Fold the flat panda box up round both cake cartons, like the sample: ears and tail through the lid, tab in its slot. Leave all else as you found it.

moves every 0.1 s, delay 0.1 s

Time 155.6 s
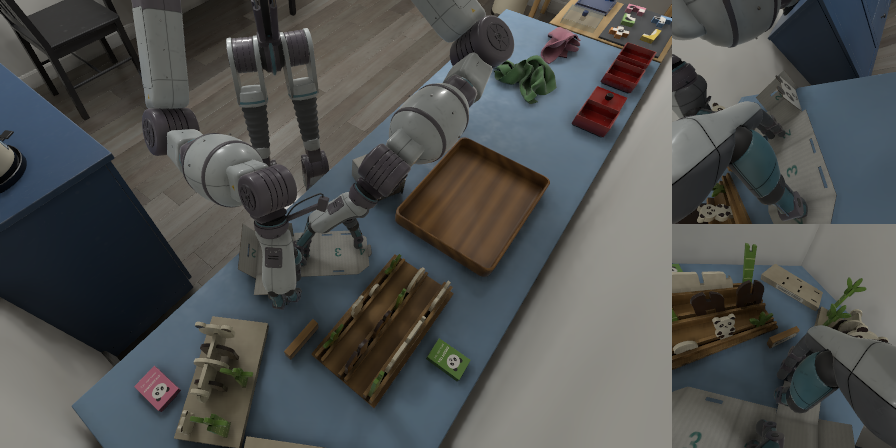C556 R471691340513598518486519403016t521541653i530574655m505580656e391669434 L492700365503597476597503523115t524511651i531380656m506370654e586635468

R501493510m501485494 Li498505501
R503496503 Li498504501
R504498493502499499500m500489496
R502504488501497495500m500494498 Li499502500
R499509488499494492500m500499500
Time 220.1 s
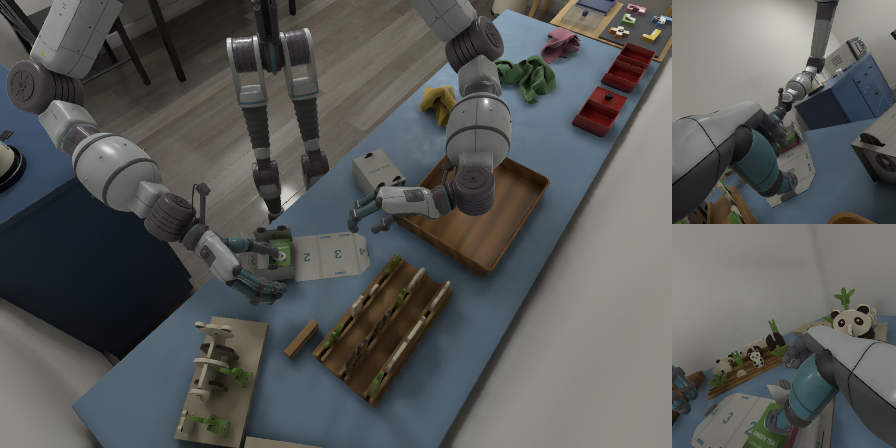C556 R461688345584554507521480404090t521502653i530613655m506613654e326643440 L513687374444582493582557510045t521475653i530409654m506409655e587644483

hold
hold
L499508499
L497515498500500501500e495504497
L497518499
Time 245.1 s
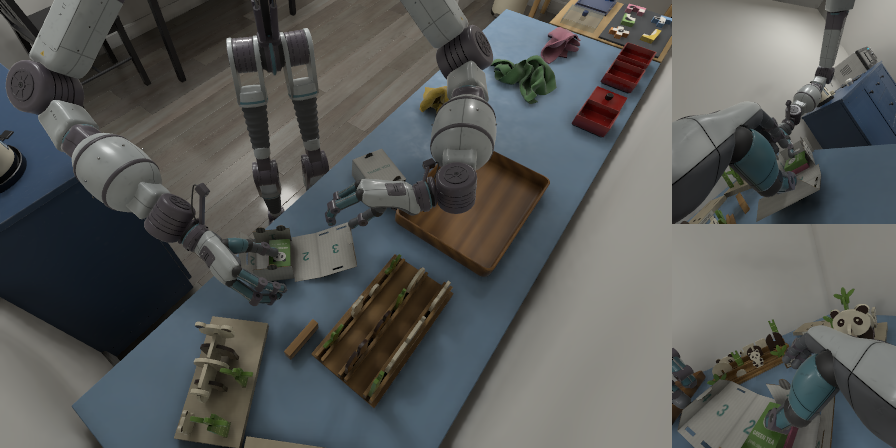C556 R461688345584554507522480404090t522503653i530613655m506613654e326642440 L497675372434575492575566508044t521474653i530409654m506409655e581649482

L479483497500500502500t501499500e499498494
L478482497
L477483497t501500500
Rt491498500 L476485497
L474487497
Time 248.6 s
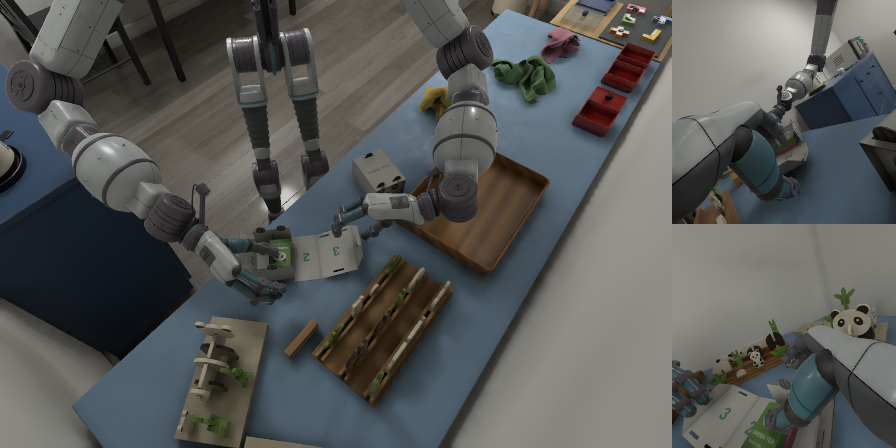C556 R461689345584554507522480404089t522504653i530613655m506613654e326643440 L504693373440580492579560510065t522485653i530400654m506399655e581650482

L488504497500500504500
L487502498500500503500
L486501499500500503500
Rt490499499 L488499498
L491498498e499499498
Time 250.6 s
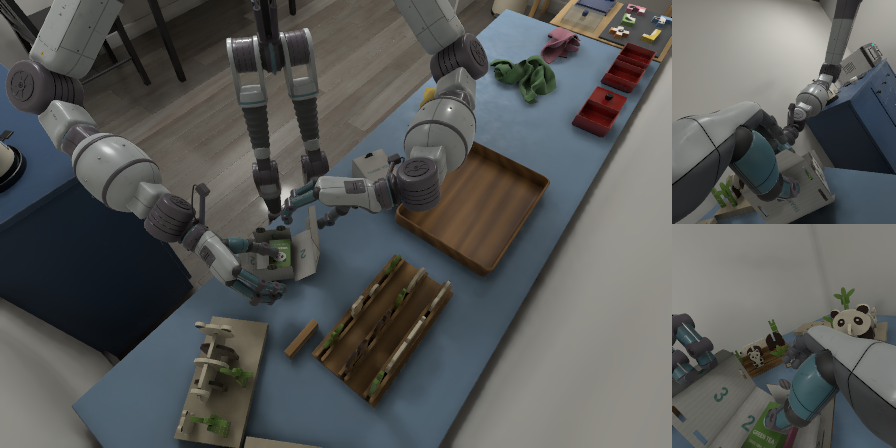C556 R461688345584554507522480404089t522503653i530613655m506613654e326643440 L477669368438578492577563510065t522485653i530400654m506399655e576648472

Rt490497499
hold
hold
hold
L491497497500501501500
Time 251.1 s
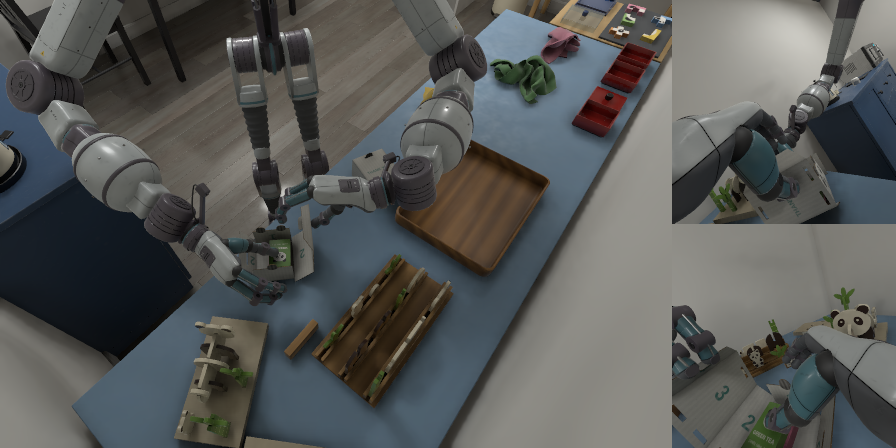C556 R461688345584554507522480404089t522503653i530613655m506613654e326643440 L476669367438578492577563510065t522485653i530400654m506399655e575649472

L482494495500501503500
L476494493500500503500e488504490
Rt491497499 L474495492499500504500e487505490
L474497492499500506500
L476502492499501508500
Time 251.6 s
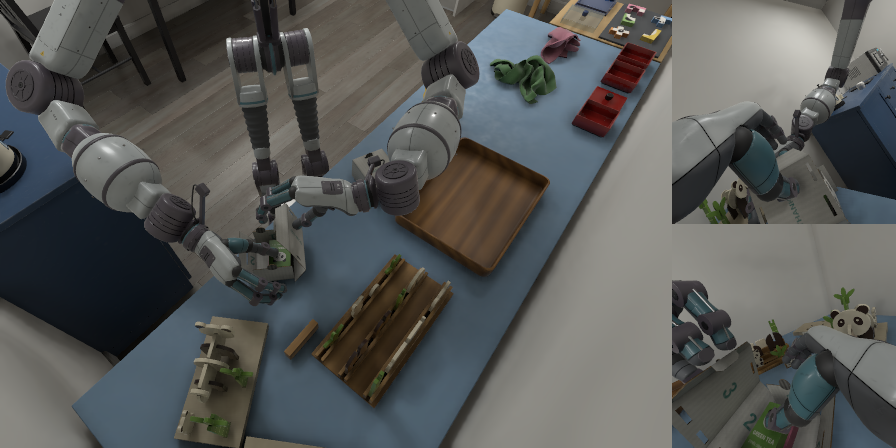C556 R461688345584554507521480404089t522503653i530613655m506613654e326643440 L464666365432573493573568509065t522485653i530400654m506399655e568652467

L482507492499500509500
L489512493499500508500
L499515495
L506515497500500499500
Rt490496499 L510515499500500495500
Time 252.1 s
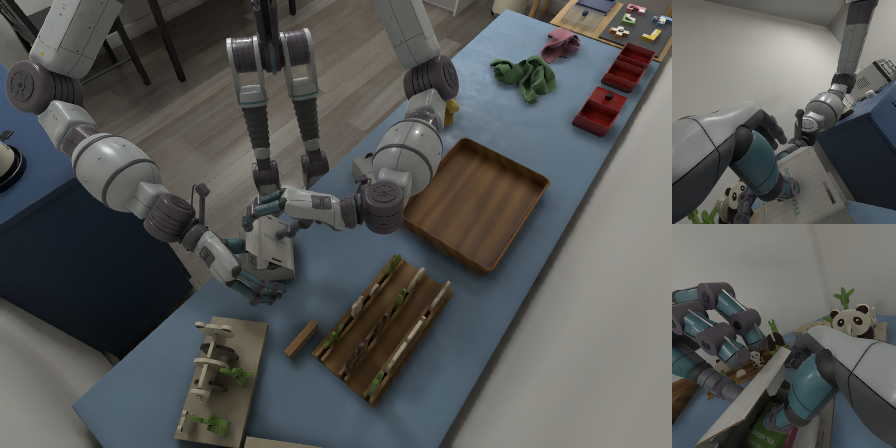C556 R461688345584554507521480404090t522503653i530613655m506613654e326643440 L460672362426567492567574507065t522485653i530400654m506399655e559658466

L509513500500500494500t499500500
L505509500501500496500
Lt499500500
hold
hold
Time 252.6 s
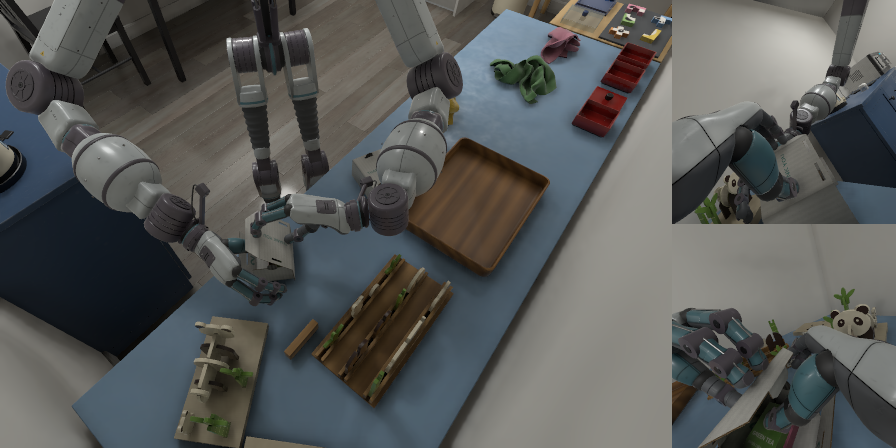C556 R461688345584554507522480404090t522503654i530613655m506613654e326643440 L462675362430571493570571508064t521484653i530400654m506399655e561656466

R492497502 L503504500t500504500i500497500m500497500e504497501
R482491502 L506507500500500498500t500508500i500493500m500493500e506496501
R469486499 L505506500500500495500t500512500i500491500m500492500
R459486497t499499499 L501504500501500494500t501507500m500493500
R456491497500500500500t506502501 L500506500501500495500t501502500
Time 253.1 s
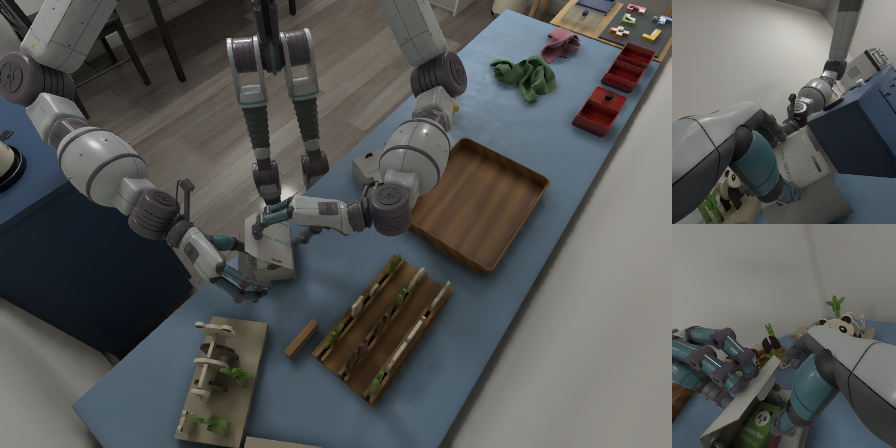C556 R448684345583555506521479405093t513500652i530613655m506613654e318639445 L464677362434575493574567508083t521494653i530391655m506391655e564654465

R461499501502501500500t507503501 L499511501500500497500m500499500
R474505506505503501500t506503501 L499513501
R486508511508505502500 L500511500500500502500m500502500
R491510513509506502500 L501510500
R492510513508505502500 L500509500
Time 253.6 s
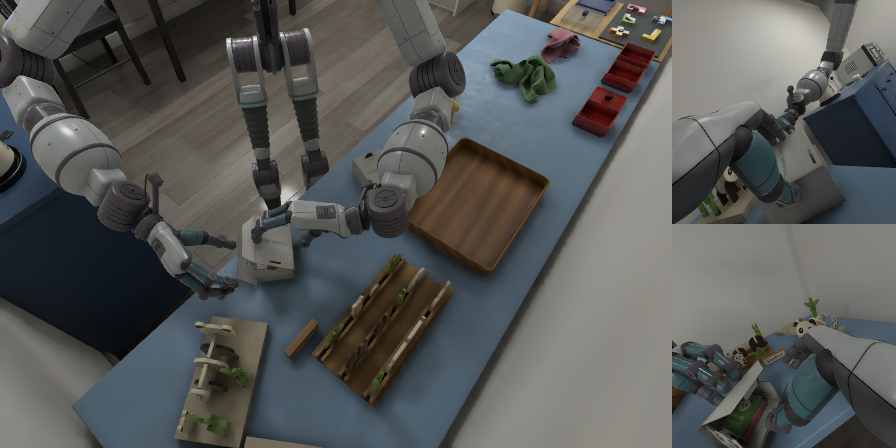C556 R435687349583556507514491401090t521503653i530613655m506613654e308628448 L464683362434575493575566508083t522494653i530390655m506390655e562656466

R494507511507504501500e492485498 L499504499
R495507510506504501500e496503509 L499503500
R496507510506504501500e498511515 L499503500
R496507510506504502500e499512515 L499503500
R500508509506504502500 L499501500500500499500
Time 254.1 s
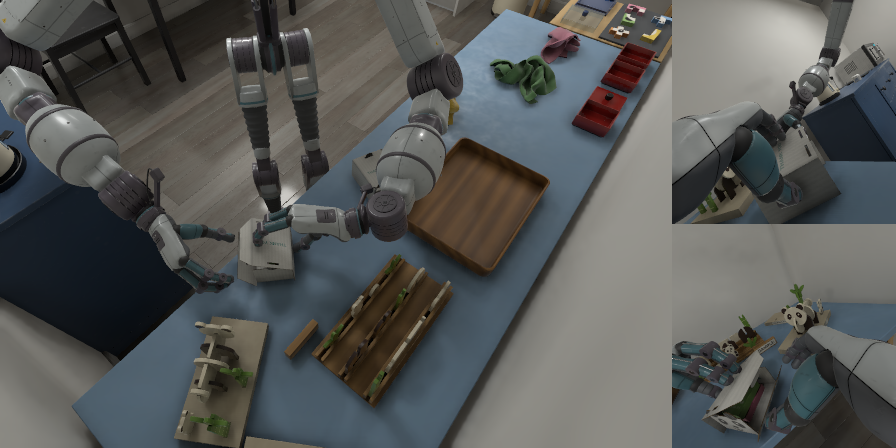C556 R432689354582557507507501400090t521503654i530613655m506613654e305628452 L463684362434575493575566508083t522494653i530390655m506390655e561656466

R504515510506504501500 L499503500501500498500
R510513508504503501500 L499502500500500497500
R516508504 L498501500500500497500
R518504502 L498501500501500497500
R518502502 L499501500501500496500
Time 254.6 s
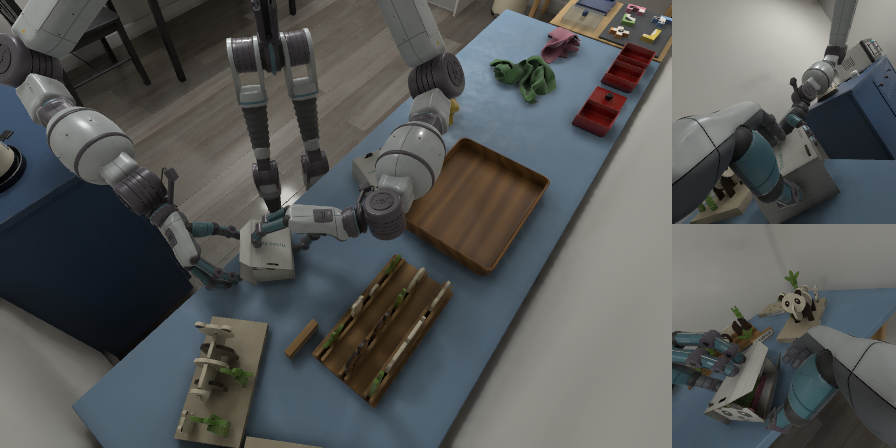C556 R439695357581558507503507400090t521503654i530613655m506613654e311639457 L463685362439579494578562509083t522494653i530390655m506390655e562655465

R515501502 L499501500500500497500m500500499
R511500501 L499501500500500498500
R507500501 L499501500500500498500
hold
hold
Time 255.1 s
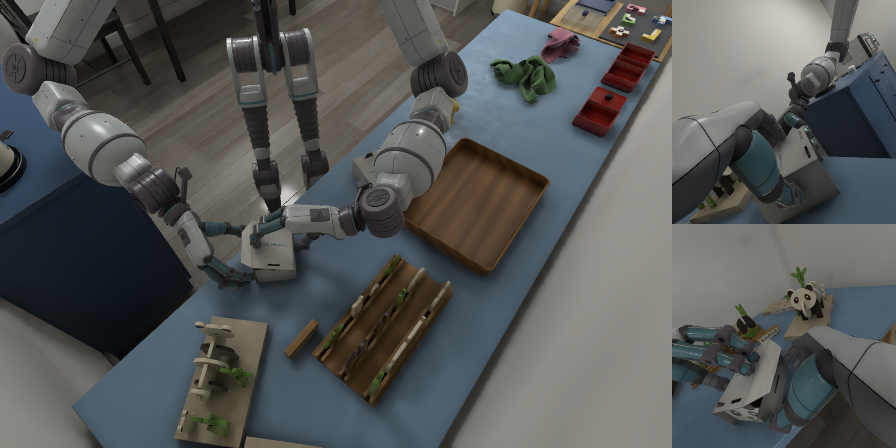C556 R443695358581558507503507400090t521503653i530614655m506613654e314643458 L463686362442581494581559509085t522496653i530390655m506391654e563653464

L497502500501500495500t499498500m501499501e504491494
L495504499502500489500t499497500
Rt501500499i500499500 L493504498502500485500
L492506500502500483500
L493504499502500485500t500496500
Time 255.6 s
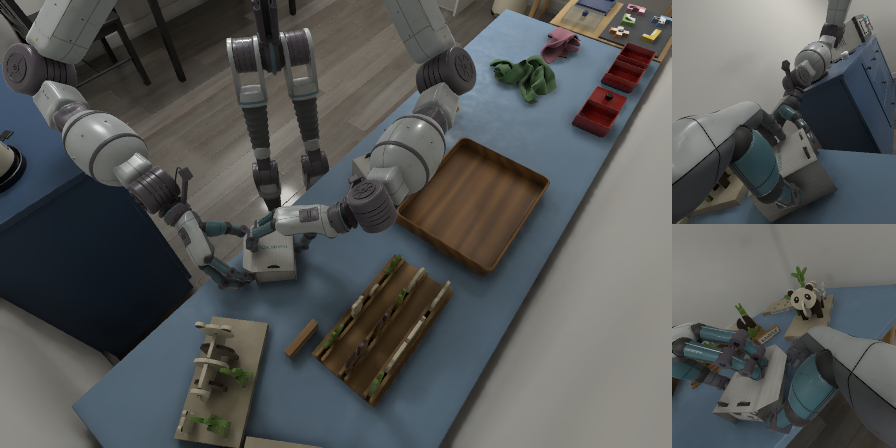C556 R443695358581558506503507400090t521503653i530614654m506613654e315643458 L461688361460592496591540510085t521495653i530390655m507390655e566646457

Rt501499500 L494504499501500488500m499501500
L497502500501500493500
Lt500496501
Ri501498500 L500503500
Rt502499500
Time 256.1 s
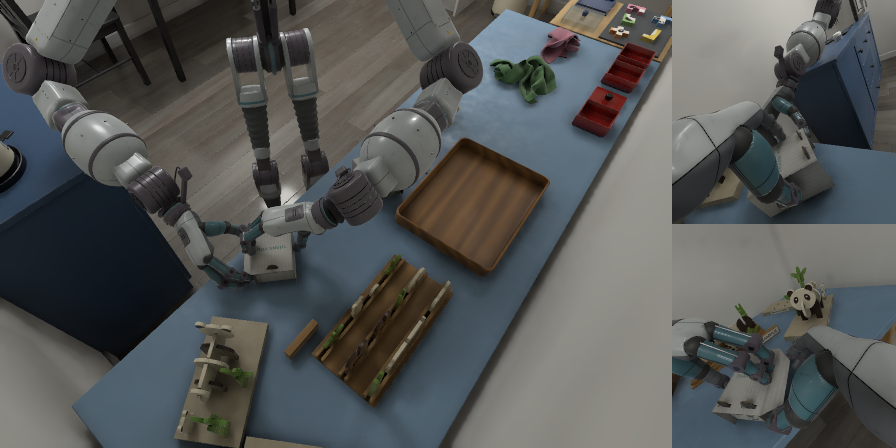C556 R443695358581558506503507400090t521503653i529614654m506613654e315643458 L460688361470595497595530511084t521494653i530390655m506389654e566642453

Rt502499501
Rt502498501i501498501 Lt500499500i500497500m499499501
L497503499t501504500i500494500m499494501
Rt502498500 L495502499t501508500i500491500m499489501
L494503499500500498500t501510500i500492500m499485500
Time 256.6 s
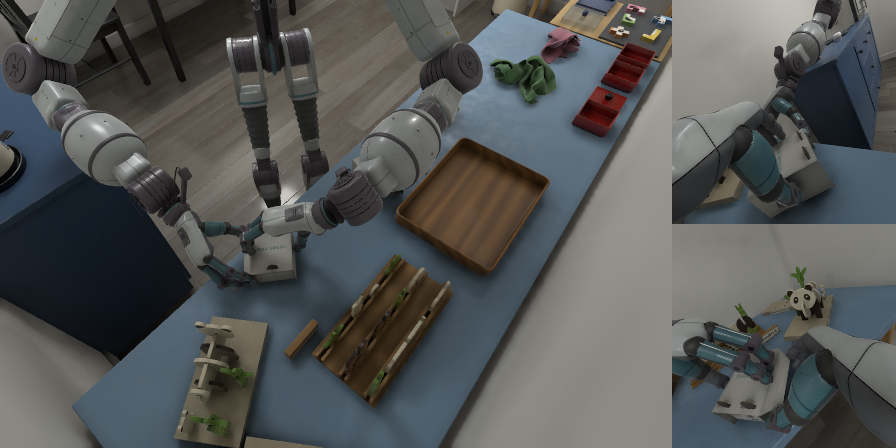C556 R443695358581558507503507400090t522502654i530613655m506613654e314643458 L459689361471596497595529511100t522502653i530382655m505382655e565642453

Rt501501500m500499500 L495502499500500496500t500508500m500492500
Rt500506500i500498500m500498500 L495500499501500495500m500499500
R500500500t499510500i499495500m500497500 L495502500501500494500m501502500
L496504500501500493500e498491489
Rt500504500i500498500m500498500 L497504500501501493500t500498500m500501500e498490488
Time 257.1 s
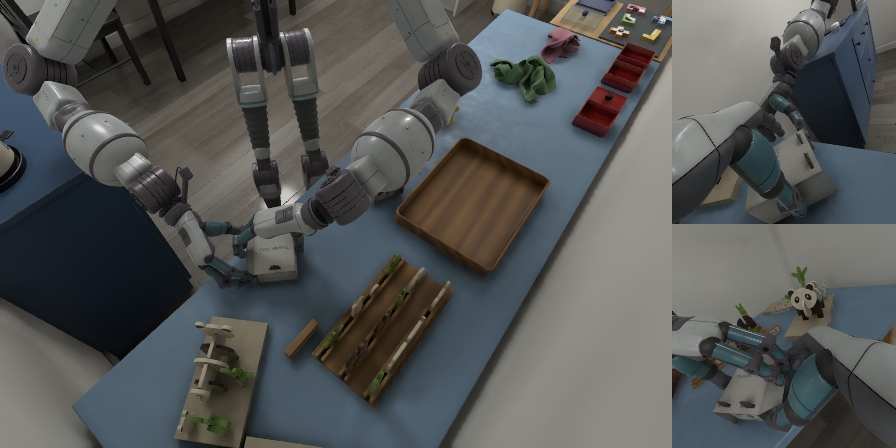C556 R443695358581558507503507400083t522507653i529610655m506611654e315643458 L457690361480598498597520511110t521509653i530379655m506378655e564639448

Rt500501500i501500500 L497504499501500494500t500497500m500501500
Rt500499500i500501500 L498504499501500495500t500496500
Rt500501500i500498500m500498500 L499503500500500495500
Ri500498500 L499503501500500496500t500495501i500502500
Ri500499500 Lt500492502i500505501m500502500
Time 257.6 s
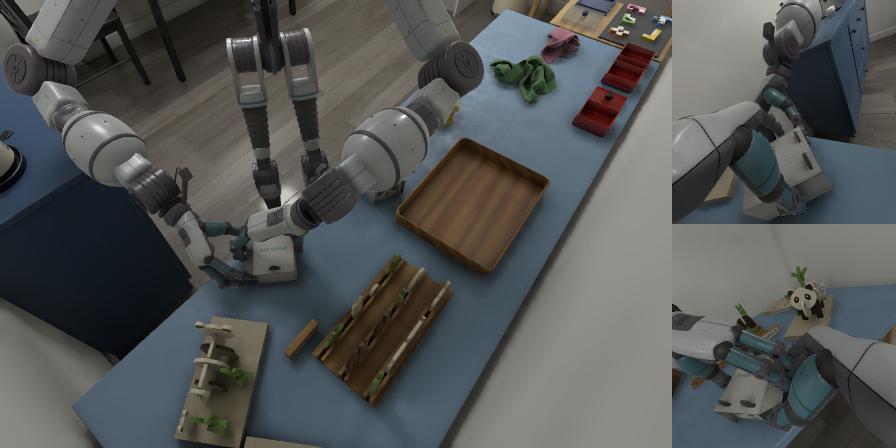C556 R443695358581558507503507400082t521507653i529610655m506608654e315643458 L457692361490599499599510511107t521507653i530380655m506379655e563636444

Rt500501500 Lt500493502i500504501
Rt500501500 Lt500495501i500502500m500501500
Rt500499500 Li500501500
Lt500494501i500502500
hold
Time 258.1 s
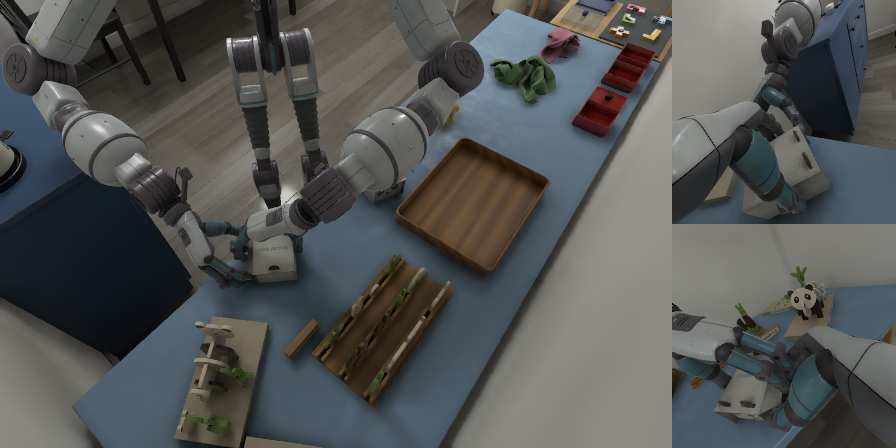C556 R443695358581558507503507400082t521506653i529610655m506608654e315643458 L457692361490600499599510511105t521506653i530381655m506380655e562636444

L500501500t501490502i500505501m500502500
R500500500 L502501500t501487502i500506501m500503500
R495498500 L502501500t501487502i500507501m500504500
R489496499 L502502500t500489501i500507501
R485496498 Li500507500m500502500
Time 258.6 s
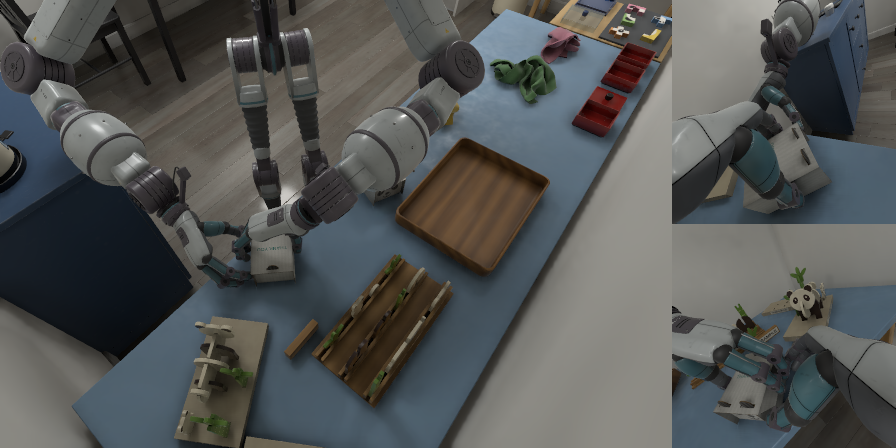C556 R441694358581558507503507400083t521506653i529610655m506608654e313641458 L458693361490600499599510511092t522497655i530386655m506384655e563636445

R485496498t500499500i501502500m500503500 Lt500494500m500502500
R491498499t500497500i501504500m500505500 Lt500494500i500507500m500503500
Lt500492500m500503500
L501501500t500491500i499508500m500503500
Lm500503500
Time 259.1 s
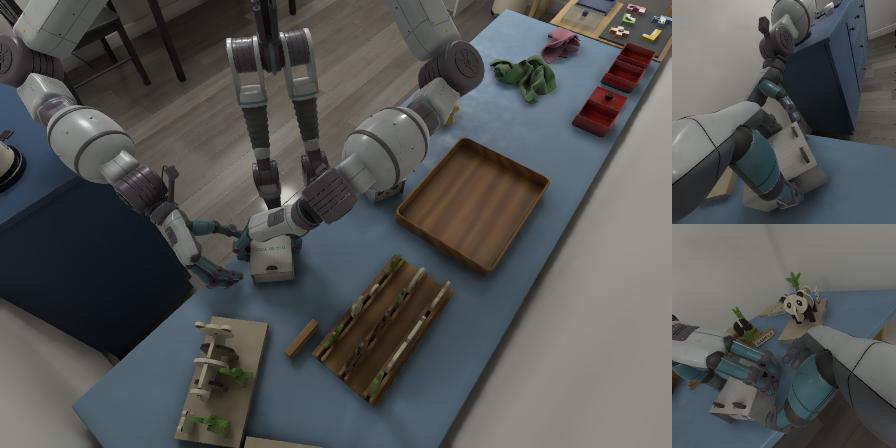C556 R437693357581558507503507400089t521503653i530613655m506613654e310637457 L458693361490600499599510511089t521497654i530387655m506386655e563636445

Lt500490500i499509500m500504500
hold
hold
R497489499t500497500i500502500m500503500 L500501500t501493501i500505501m500502500
R495477498t500494500i500505500m500506500 Lt500498500i500501500m500501500
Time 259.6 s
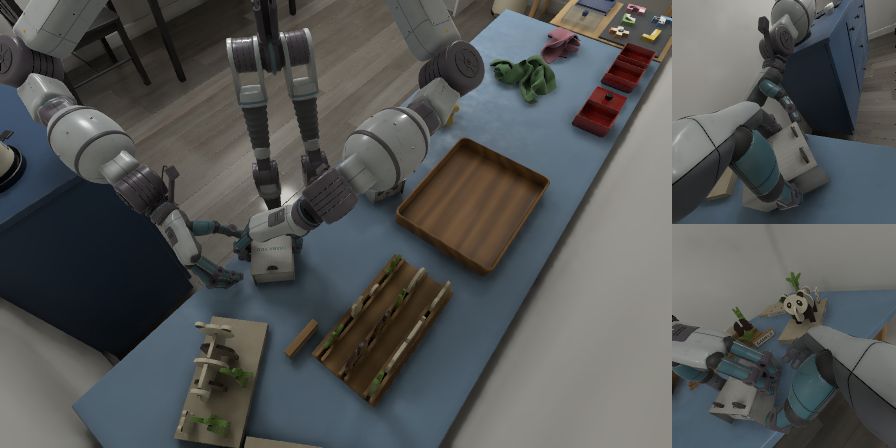C556 R437691357581558507503507400091t521503653i530614655m506614654e309636457 L458693361490600499599510511089t521497654i530388655m506387655e563636445

R496466498497499503500t500491500i500508500m500509500 Lt500501500i500499500m500499500
R499459500493497506500t500490500i500510500m500510500 L500498500
R502448501489495510500t500490499m500510500e490480493 L500489500t500501500i500499500m500498500
R503443502487494513500t500493498i500507498m500508500e491477489 L500479499i500499500
R503453502489495511500e494482490 L501472500t500503500i500497500m500496500
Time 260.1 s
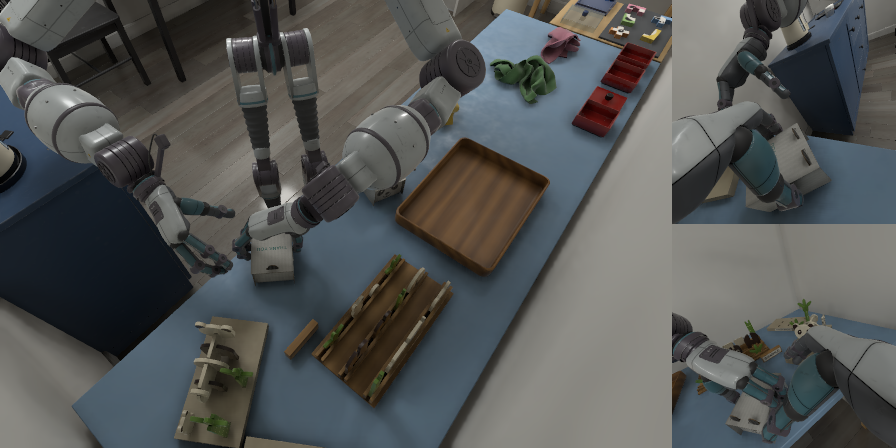C556 R436667357572569501509493401119t521488652i530627655m506628654e304627455 L458688361490600499599510511093t521499653i530386655m506385655e564634444

R502470502492497507500e496488493 L503471503500499501500t500507500i500492500m500493500
R501485500496498503500i500504499e498494496 L513473510497493502500t500509500i500490500m500490500
R501495500499499501500e500498498 L527475518494487504500t500511499m500489500
L539477528492482507500i500496500m500492500
L546477533490479508500i500495499
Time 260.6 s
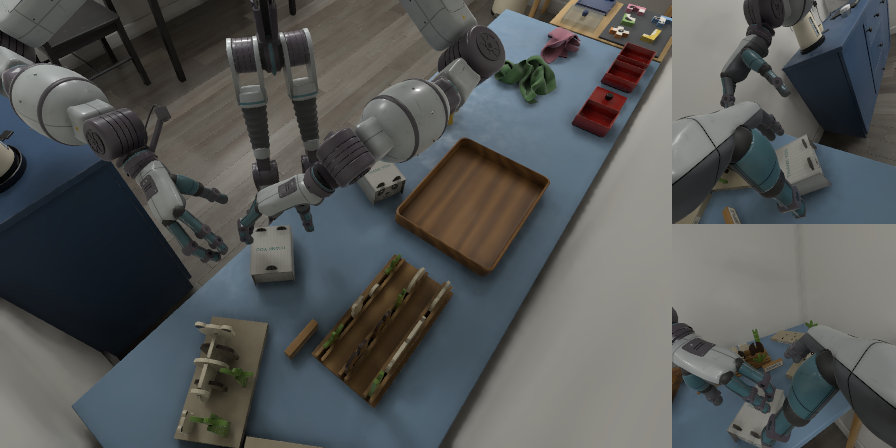C556 R436659357567574498512487402119t521486651i530628654m506630654e303624453 L471672369484598487593519531119t521512652i530374654m506371655e581631457

L547477534489479508500
L542478532490480507500
L531484525492484506500
R499501499 L521490516495490504500
L511496507498495502500
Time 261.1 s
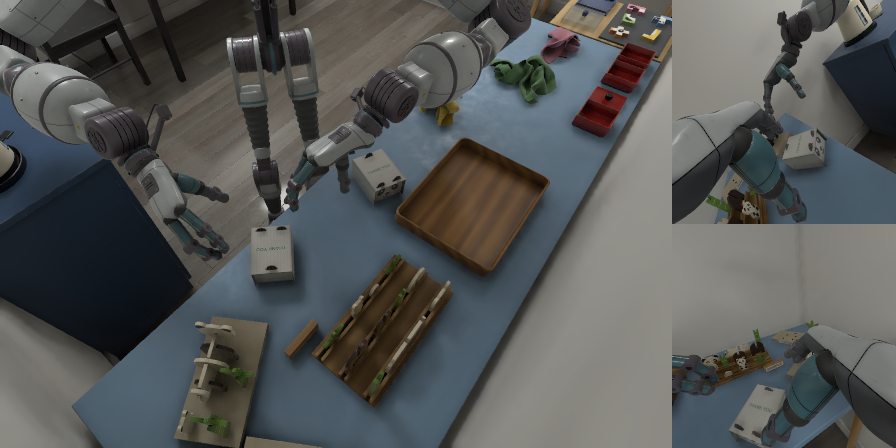C556 R436659358567574498512487402119t521486651i530628654m506630654e303624453 L488663382481593468579534551119t521513652i530371654m506370655e600629490

hold
hold
hold
hold
hold
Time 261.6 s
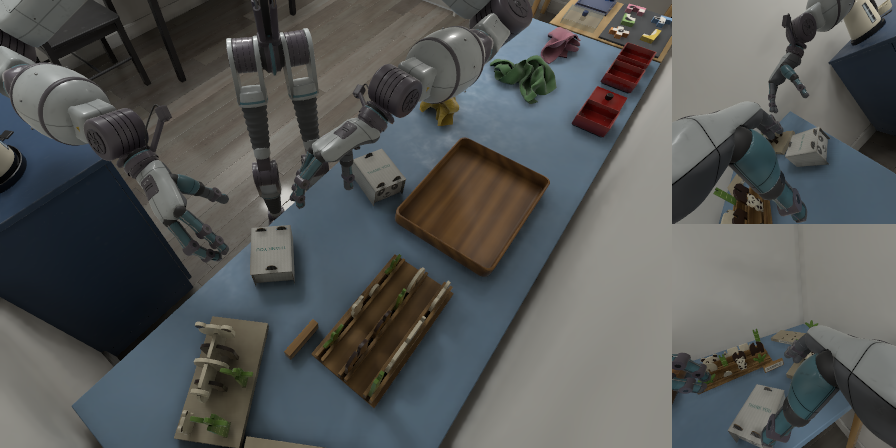C556 R436659357567574498512487402119t521486651i530628654m506630654e303624453 L489663382481593467578535552119t521513652i530371654m506370655e601629491

hold
hold
hold
hold
hold
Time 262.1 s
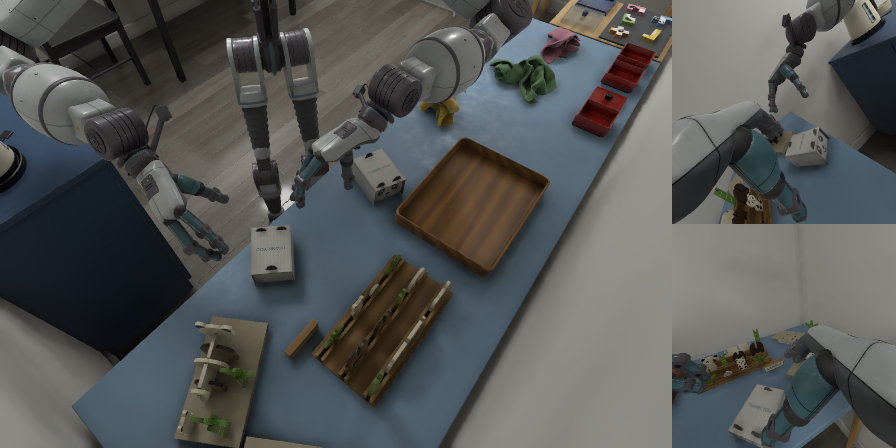C556 R436659357567574498512487402119t521486651i530628654m506630654e303624453 L489663382481593467578535552119t521513652i530371654m506370655e601629491

hold
hold
hold
hold
hold
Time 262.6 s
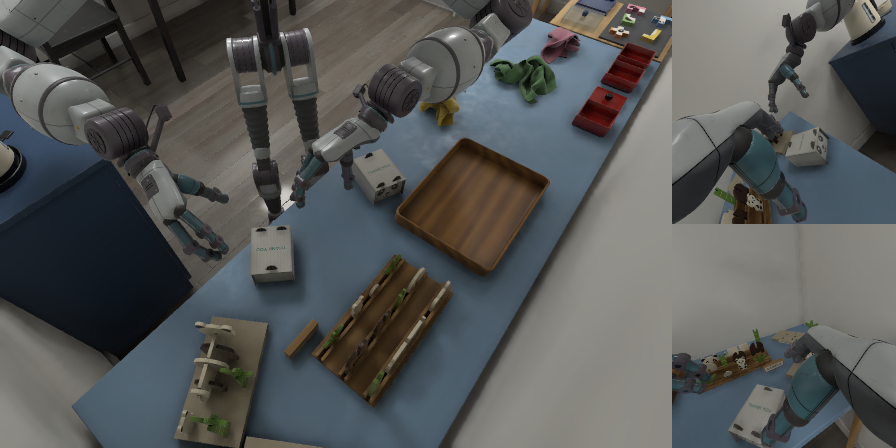C556 R436659357567574498512487402119t521486651i530628654m506630654e303624453 L489663382481593467578535552119t521513652i530371654m506370655e601629491

hold
hold
hold
hold
hold
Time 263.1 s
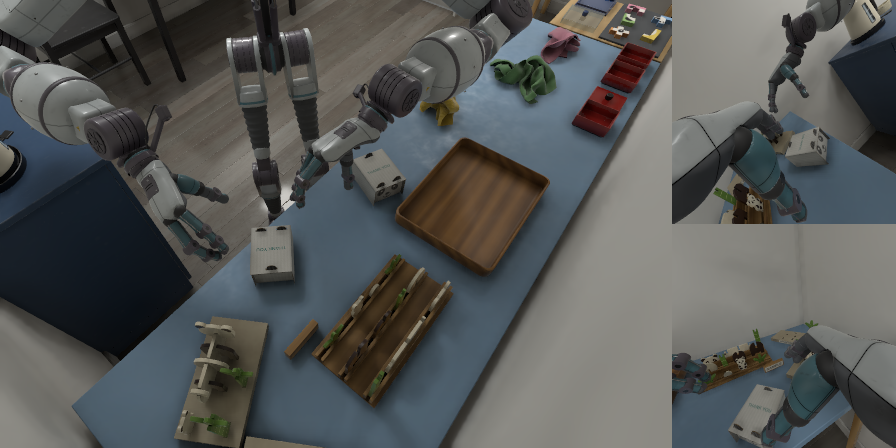C556 R436659357567574498512487402119t521486651i530628654m506630654e303624453 L489663382481593467578535552119t521513652i530371654m506370655e601629491

hold
hold
hold
hold
hold
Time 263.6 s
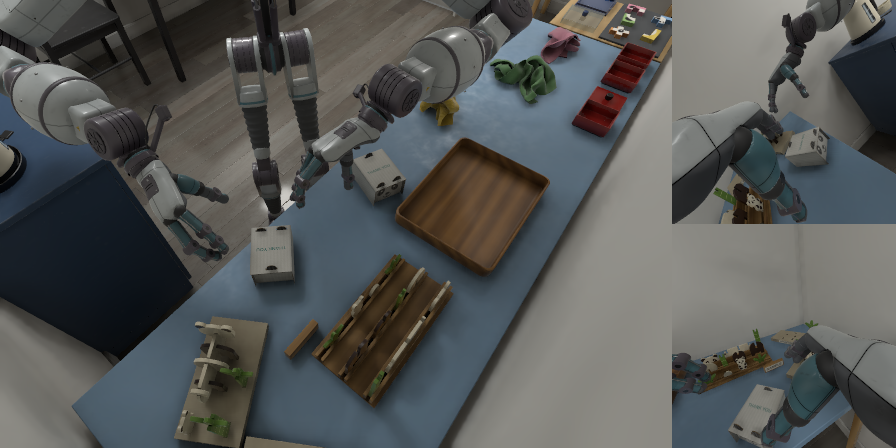C556 R436659357567574498512487402119t521486651i530628654m506630654e303624453 L489663382481593467578535552119t521513652i530371654m506370655e601629491

hold
hold
hold
hold
hold
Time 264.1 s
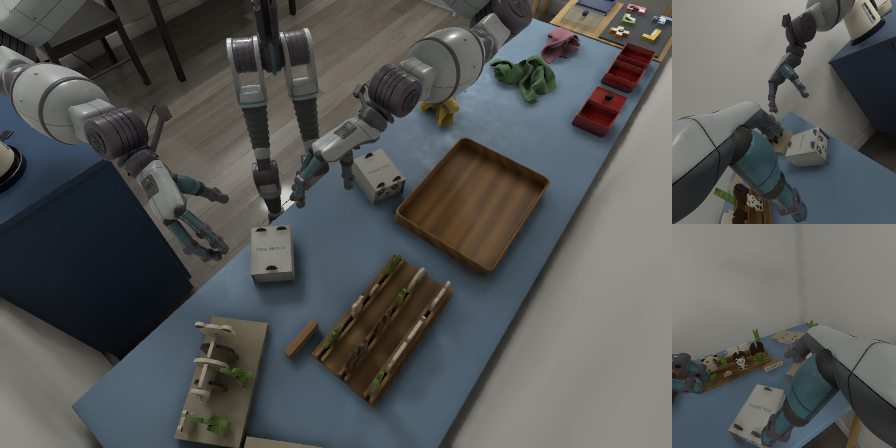C556 R436659357567574498512487402119t521486651i530628654m506630654e303624453 L489663382481593467578535552119t521513652i530371654m506370655e601629491

hold
hold
hold
hold
hold
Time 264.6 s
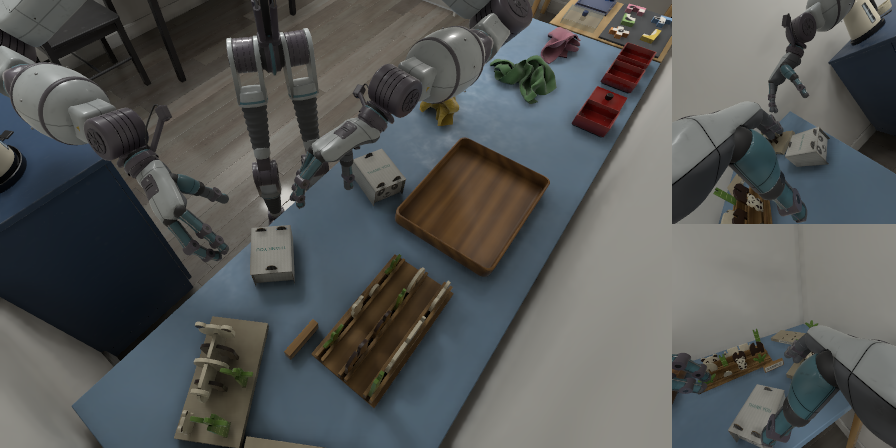C556 R436659357567574498512487402119t521486651i530628654m506630654e303624453 L489663382481593467578535552119t521513652i530371654m506370655e601629491

hold
hold
hold
hold
hold
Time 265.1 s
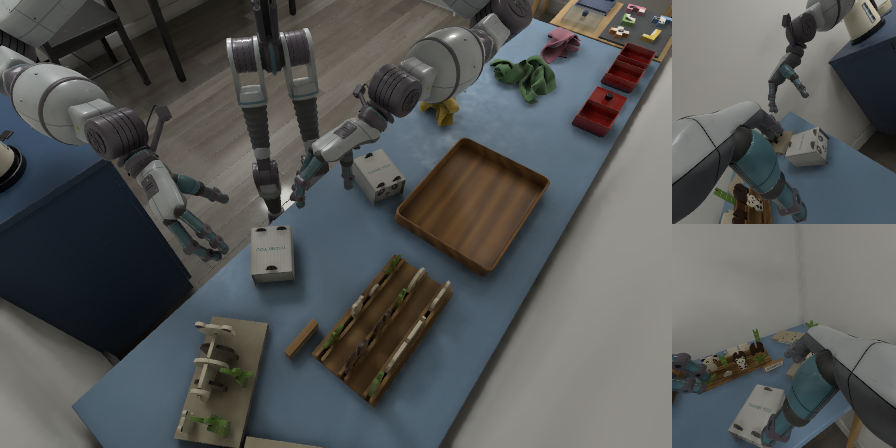C556 R436659357567574498512487402119t521486651i530628654m506630654e303624453 L489663382481593467578535552119t521513652i530371654m506370655e601629491

hold
hold
hold
hold
hold
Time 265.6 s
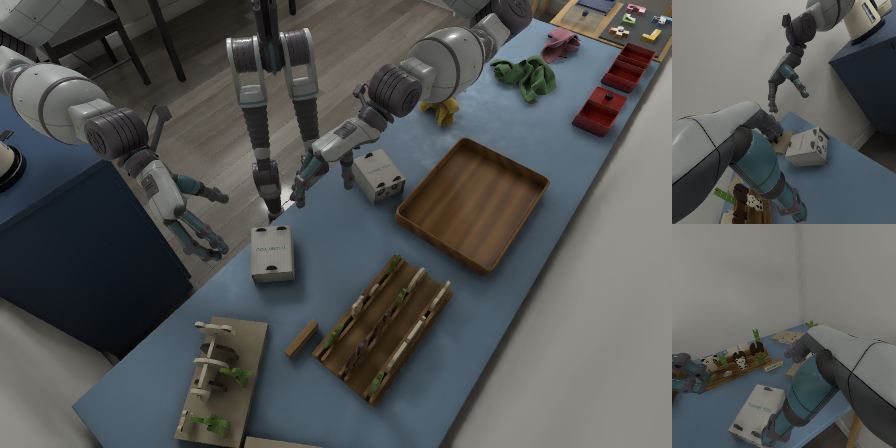C556 R436659357567574498512487402119t521486651i530628654m506630654e303624453 L489663382481593467578535552119t521513652i530371654m506370655e601629491

hold
hold
hold
hold
hold
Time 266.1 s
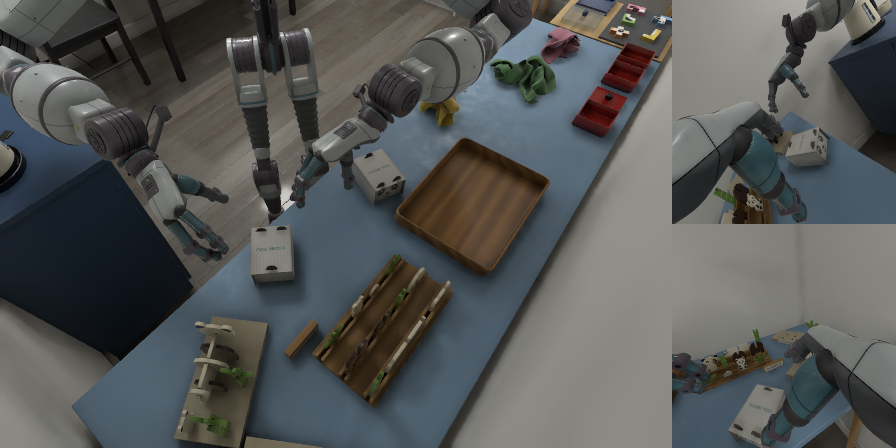C556 R436659357567574498512487402119t521486651i530628654m506630654e303624453 L489663382481593467578535552119t521513652i530371654m506370655e601629491

hold
hold
hold
hold
hold
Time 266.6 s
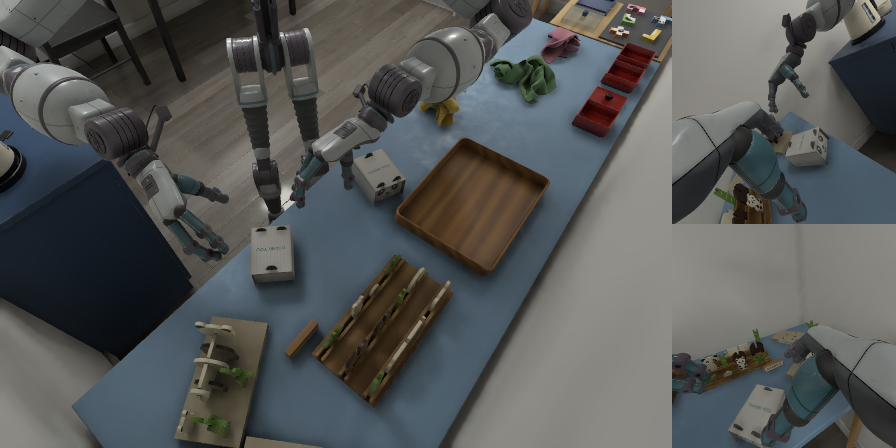C556 R436659357567574498512487402119t521486651i530628654m506630654e303624453 L489663382481593467578535552119t521513652i530371654m506370655e601629491

hold
hold
hold
hold
hold
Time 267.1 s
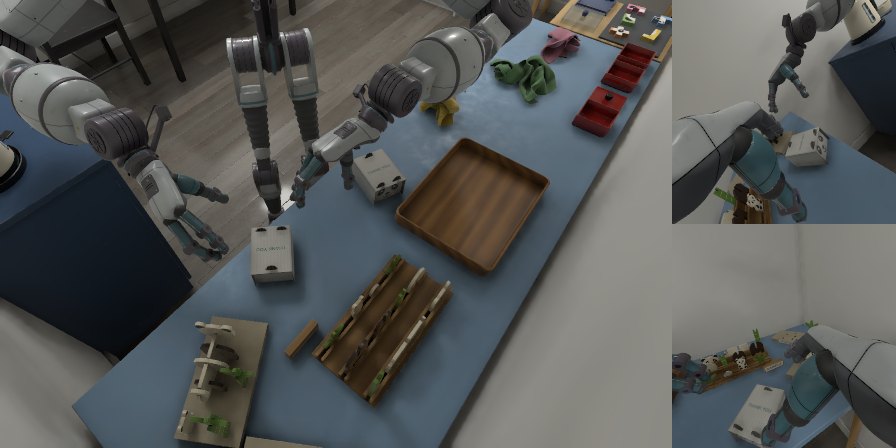C556 R436659357567574498512487402119t521486651i530628654m506630654e303624453 L489663382481593467578535552119t521513652i530371654m506370655e601629491

hold
hold
hold
hold
hold
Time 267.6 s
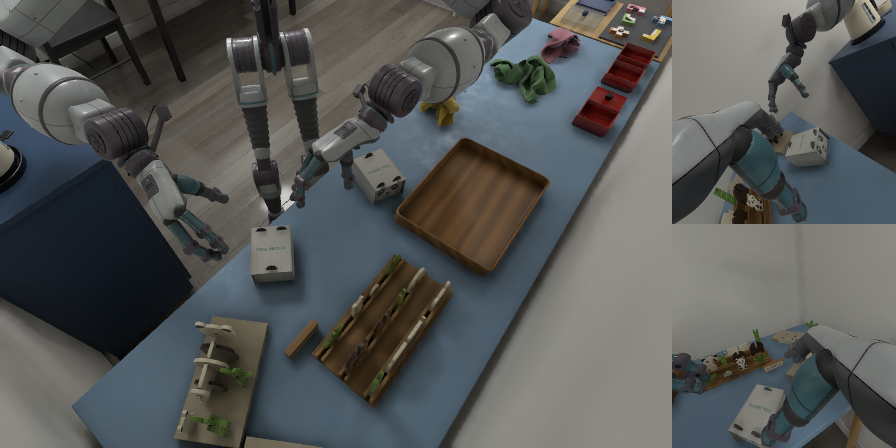C556 R436659357567574498512487402119t521486651i530628654m506630654e303624453 L489663382481593467578535552119t521513652i530371654m506370655e601629491

hold
hold
hold
hold
hold
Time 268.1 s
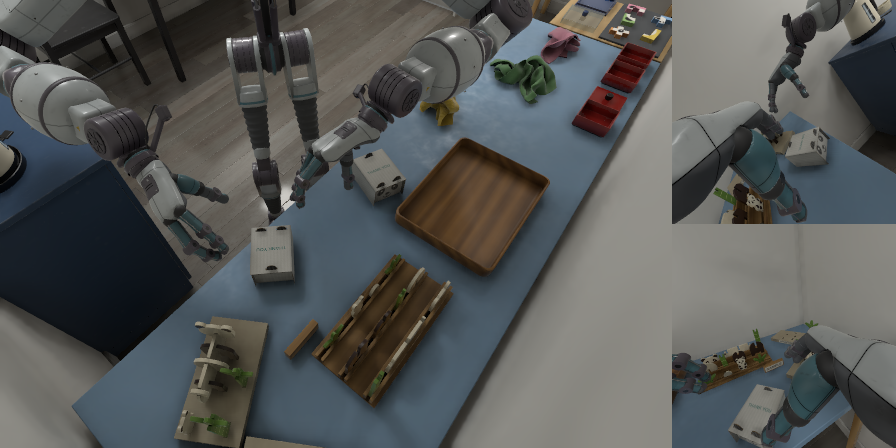C556 R436659357567574498512487402119t521486651i530628654m506630654e303624453 L489663382481593467578535552119t521513652i530371654m506370655e601629491

hold
hold
hold
hold
hold
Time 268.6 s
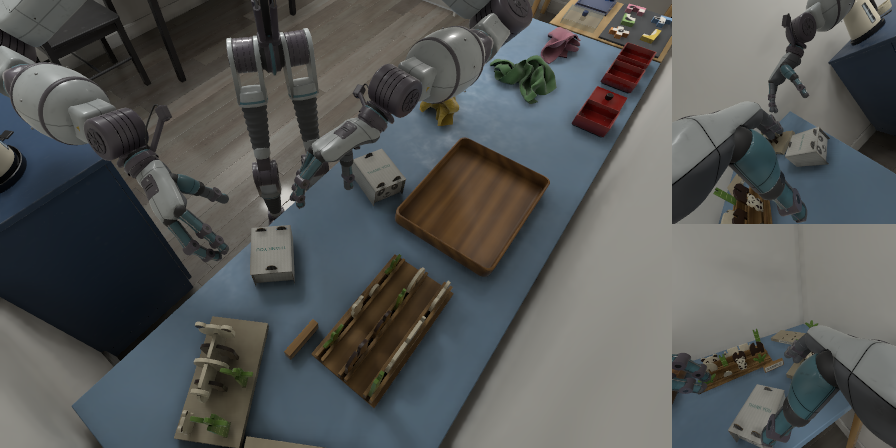C556 R436659357567574498512487402119t521486651i530628654m506630654e303624453 L489663382481593467578535552119t521513652i530371654m506370655e601629491

hold
hold
hold
hold
hold
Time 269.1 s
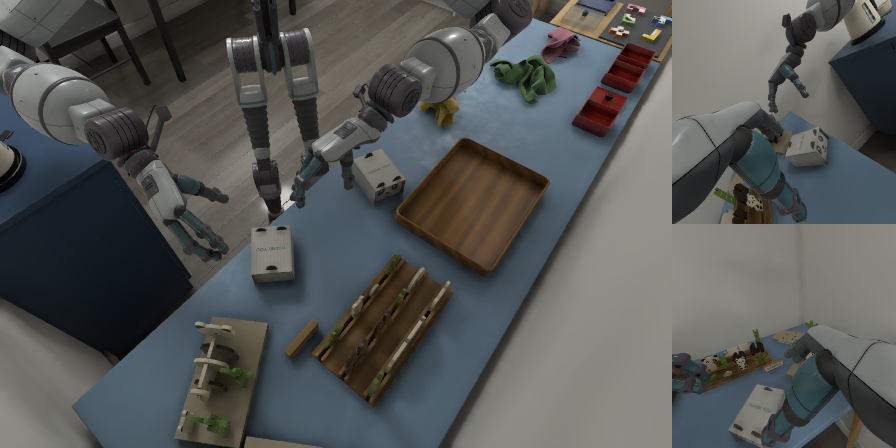C556 R436659357567574498512487402119t521486651i530628654m506630654e303624453 L489663382481593467578535552119t521513652i530371654m506370655e601629491

hold
hold
hold
hold
hold
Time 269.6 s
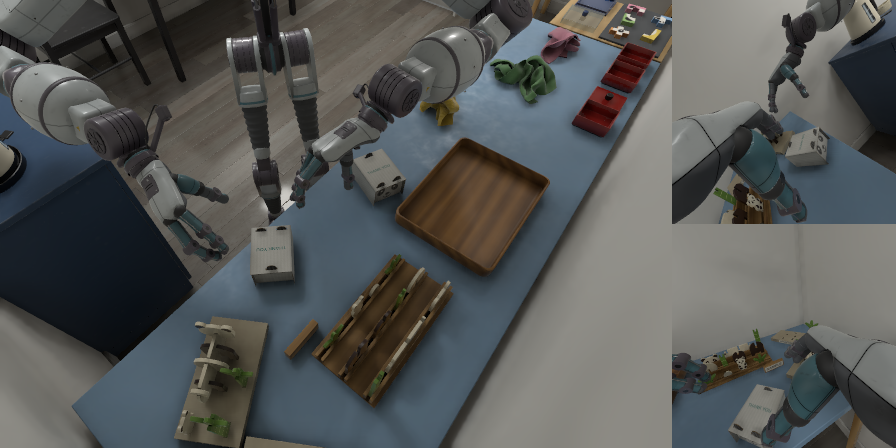C556 R436659357567574498512487402119t521486651i530628654m506630654e303624453 L489663382481593467578535552119t521513652i530371654m506370655e601629491

hold
hold
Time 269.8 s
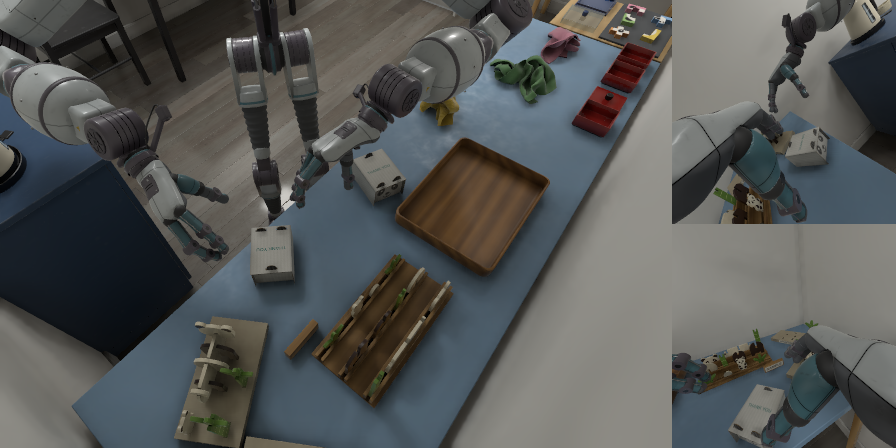C556 R436659357567574498512487402119t521486651i530628654m506630654e303624453 L489663382481593467578535552119t521513652i530371654m506370655e601629491

hold
hold
hold
hold
hold
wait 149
done
